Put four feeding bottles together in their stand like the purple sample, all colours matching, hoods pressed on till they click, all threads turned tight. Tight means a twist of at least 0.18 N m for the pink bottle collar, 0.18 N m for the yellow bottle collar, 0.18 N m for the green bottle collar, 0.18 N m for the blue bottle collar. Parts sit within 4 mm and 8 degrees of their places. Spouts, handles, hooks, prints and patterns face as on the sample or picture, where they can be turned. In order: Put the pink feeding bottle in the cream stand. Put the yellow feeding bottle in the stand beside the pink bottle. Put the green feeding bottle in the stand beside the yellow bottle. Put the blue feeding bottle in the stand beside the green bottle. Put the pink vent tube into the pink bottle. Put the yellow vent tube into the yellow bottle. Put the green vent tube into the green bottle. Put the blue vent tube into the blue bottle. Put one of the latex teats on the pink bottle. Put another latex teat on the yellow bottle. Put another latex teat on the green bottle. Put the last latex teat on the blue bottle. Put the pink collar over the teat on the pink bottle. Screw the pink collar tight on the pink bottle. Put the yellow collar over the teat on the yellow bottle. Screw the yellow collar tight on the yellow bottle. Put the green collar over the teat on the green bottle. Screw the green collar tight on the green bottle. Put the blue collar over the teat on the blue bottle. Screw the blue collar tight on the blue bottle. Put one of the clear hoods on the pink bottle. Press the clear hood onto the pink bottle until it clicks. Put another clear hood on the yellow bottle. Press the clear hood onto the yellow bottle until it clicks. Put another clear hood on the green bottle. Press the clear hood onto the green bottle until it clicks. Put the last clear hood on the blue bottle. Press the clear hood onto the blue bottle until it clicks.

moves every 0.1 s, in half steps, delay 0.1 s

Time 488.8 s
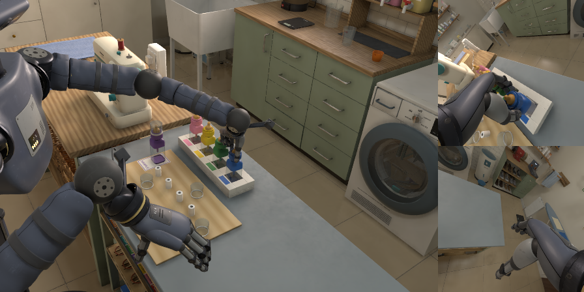C535 R483649377500600500600500506096t515488623i521606624m504606625r487607622l472604602e403641333 L521707540500600499515499401046t515484625i524423625m506423625r490460566l478461560e450646543

Lt500495499m500503499l500500499
Lt501480495i499509498m500509497r500500498l501499498
Lt503466489i498516496m500515494r500500497l501500497
Lt504464488i498519495m500517494l501499497
Lt503467489r500500497
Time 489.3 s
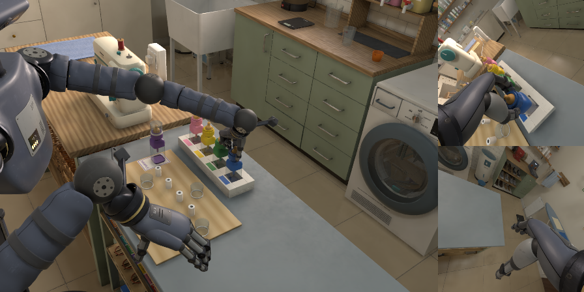C535 R482649377500600500600500506096t515488623i521606624m504606625r487607622l472604602e403641333 L521707540500600500528500404038t515479624i524426625m506426625r490460564l479461558e452646536

L500500500500508500500t503471491i498517496m499516495r500500497l501500498
L501500502500532500500t502475494i498514498m499513497l500500498
L499502503500562500500t502482496i498510498m500510498r500500497l500500498
L499502503499586498500t501487498i499508499m501507499l500500498e466496608
L498502501499602498500t500491499i499506499m501505499r500499497l500499498
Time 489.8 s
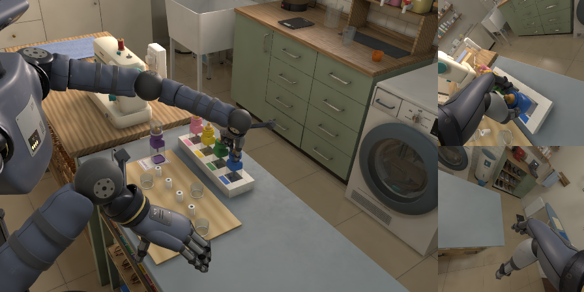C535 R483649377500600500600500506096t515488623i521606624m504606625r487607622l472604602e403641333 L521707540500600500503500400038t515479624i524426625m506427625r490460561l479460555e449647547

L498502501498608501500t500493499i499504499m500503499r500499497l500499498
L500502500499608503500t500494499i499503499m500502499r500499498e450486591
L499504498500608500500r500498499
L499502498499606498500t500491498i500505499m500504499e450486569
L498502501500596500500t500484497i499509499m500507498
